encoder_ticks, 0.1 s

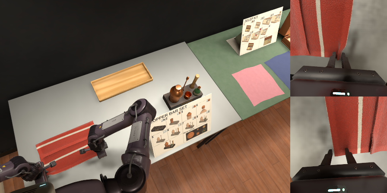R joints 75 35 -124 105 -49 -25 65, 355 -147 14, 7 0 -100, 100 1 7, 41. L joints 74 42 -122 106 -48 -27 59, 352 179 14, 7 0 -100, -100 -1 -7, 18. Torso joints 901. Base. Camera 13 -199 1260, 41 -25 -88, -42 -91 6
2904,2445,642,3240,1487,1760,2783,41,2886,2525,659,3260,1497,1744,2725,18,901,0,0,2048

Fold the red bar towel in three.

2903,2445,640,3238,1488,1760,2782,5,2882,2526,656,3258,1503,1744,2721,0,900,0,0,2048
